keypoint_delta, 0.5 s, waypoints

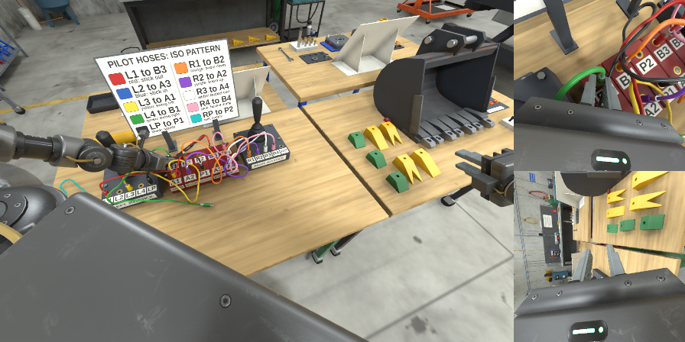R 521 388 328, 4 44 90, 42 81 -41, 27. L -357 619 528, 27 74 61, 91 2 -42, 14. Base. Head 25 53. Camera 693, 0 80 60, 100 0 0

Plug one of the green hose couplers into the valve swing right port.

R499500503499500501499500501 L499508501490500503514500493 B500500500 E500500
